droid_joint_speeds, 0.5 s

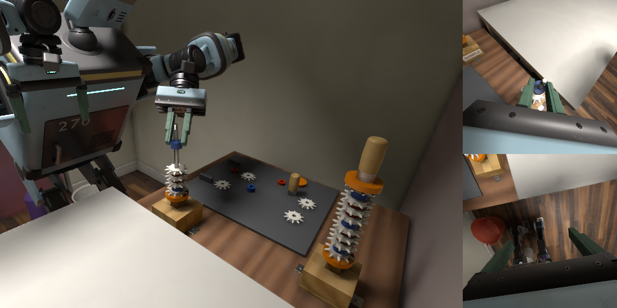R joints 147 45 -75 138 -54 98 -82, 291 -164 1007, 0 0 -100, 0 -100 0, 110. L joints 146 29 -100 112 -95 44 35, 524 -30 989, 39 -59 -70, -84 -55 0, 23. Torso joints 313. Base. Camera 903 -399 1208, -48 76 -43, 83 56 7

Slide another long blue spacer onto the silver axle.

[0.00, 0.00, 0.00, 0.00, 0.00, 0.00, 0.00, 0.00, -0.14, -0.01, -0.11, 0.05, -0.30, -0.10, 0.16, 0.67, -0.001, 0.000, 0.000, 0.000]
